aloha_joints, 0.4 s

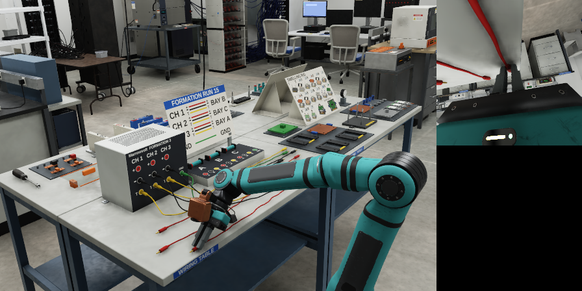R joints 3 -20 131 51 74 -103, 446 147 16, 8 74 -67, -99 11 0, 10. Camera -305 1071 795, 54 -77 -35, -83 -56 -5
[0.051, -0.356, 2.279, 0.884, 1.294, -1.800, 0.09]

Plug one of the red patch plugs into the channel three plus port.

[0.103, -0.366, 2.152, 0.858, 1.388, -1.696, 0.00]
